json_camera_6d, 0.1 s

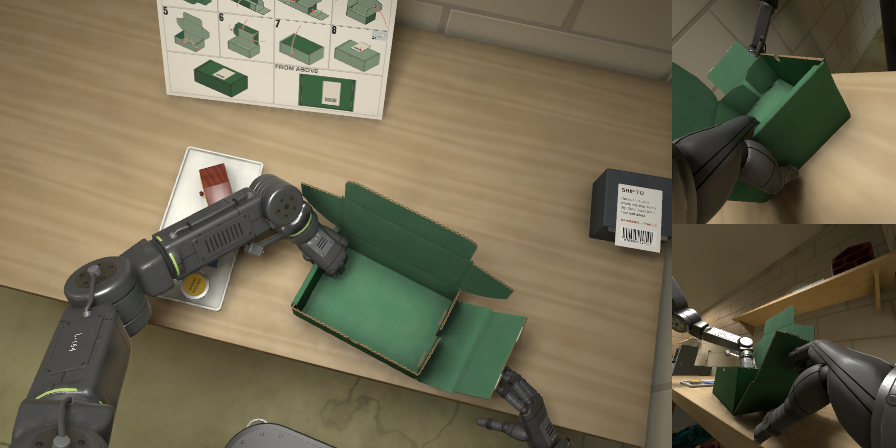R 240 283 1128, -82 -30 50, 3 -87 -49, 81, tips 12 -8 104, 18 88 105, 4 87 105, -11 87 102, -23 86 87. L -21 77 1246, 1 31 95, -83 -53 18, 3, tips 14 -28 103, 16 -44 105, 5 -43 105, -11 -42 102, -23 -41 91. Base. Camera 2043, 0 -32 -95
{"right": {"position": [0.240, 0.283, 1.128], "rotation": [-0.579, 0.384, -0.720, 0.026, -0.873, -0.486], "gripper": 0.081, "thumb": [0.012, -0.008, 0.104], "index": [0.018, 0.088, 0.105], "middle": [0.004, 0.087, 0.105], "ring": [-0.011, 0.087, 0.102], "little": [-0.023, 0.086, 0.087]}, "left": {"position": [-0.021, 0.077, 1.246], "rotation": [-0.557, 0.791, -0.253, -0.830, -0.528, 0.178], "gripper": 0.003, "thumb": [0.014, -0.028, 0.103], "index": [0.016, -0.044, 0.105], "middle": [0.005, -0.043, 0.105], "ring": [-0.011, -0.042, 0.102], "little": [-0.023, -0.041, 0.091]}, "base": [0.000, 0.000, 0.000]}

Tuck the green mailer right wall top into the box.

{"right": {"position": [0.232, 0.260, 1.133], "rotation": [-0.594, 0.540, -0.596, -0.131, -0.796, -0.590], "gripper": 0.080, "thumb": [0.012, -0.009, 0.104], "index": [0.018, 0.092, 0.104], "middle": [0.004, 0.087, 0.105], "ring": [-0.011, 0.089, 0.102], "little": [-0.023, 0.087, 0.087]}, "left": {"position": [-0.022, 0.082, 1.256], "rotation": [-0.554, 0.789, -0.266, -0.832, -0.526, 0.174], "gripper": 0.000, "thumb": [0.017, -0.058, 0.088], "index": [0.017, -0.027, 0.097], "middle": [0.004, -0.035, 0.101], "ring": [-0.010, -0.037, 0.100], "little": [-0.023, -0.041, 0.091]}, "base": [0.000, 0.000, 0.000]}
